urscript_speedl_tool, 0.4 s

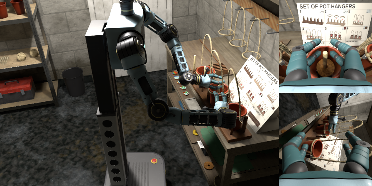R 325 919 1130, 0 38 92, 19 -91 37, 100, tips 19 -58 131, 19 58 131, -19 58 131, -19 -58 131. L 423 999 1441, 96 26 13, 13 1 -99, 23, tips 18 20 131, 19 -20 131, -19 -20 131, -19 20 131. Base. Camera 1931, -4 59 81, 100 7 0

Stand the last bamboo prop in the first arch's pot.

speedl(in_tool([0.000, 0.000, 0.000, 0.00, 0.00, 0.00]), a=5) # right
rq_move(27) # right
set_thumb([0.000, 0.000, 0.000]) # right
set_index([0.000, 0.000, 0.000]) # right
set_middle([0.000, 0.000, 0.000]) # right
set_ring([0.000, 0.000, 0.000]) # right
speedl(in_tool([0.008, 0.002, -0.043, 0.00, 0.00, 0.00]), a=5) # left
rq_move(201) # left
set_thumb([0.000, 0.000, 0.000]) # left
set_index([0.000, 0.000, 0.000]) # left
set_middle([0.000, 0.000, 0.000]) # left
set_ring([0.000, 0.000, 0.000]) # left
set_base([0.000, 0.000, 0.000])
